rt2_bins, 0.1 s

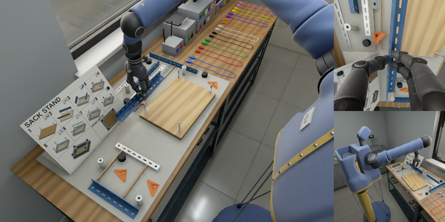R 791 -259 171, 1 1 -100, -97 23 0, 0, tips 0 -8 175, 15 10 177, -15 10 177. Base. Camera 369 443 987, 24 -59 -77, -94 -35 -2

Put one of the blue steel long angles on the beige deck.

0 120 107 129 127 128 127 255 128 128 128 128 128 128 128 128 128 128 128 128
